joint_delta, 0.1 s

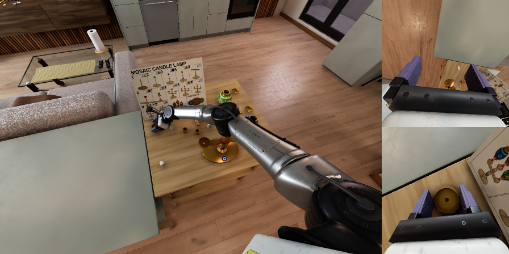R joints 64 24 -98 41 138 -28 111, 710 -200 24, 45 54 -71, 77 -64 0, 57. L joints 116 64 -96 118 108 -99 124, 420 310 445, 0 0 -100, 93 -36 0, 94. Torso joints 394. Base. Camera 212 -46 750, 40 -36 -84, -66 -75 0

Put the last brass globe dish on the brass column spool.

R524523479549485510536490 L500499500500500501500500 B500500500
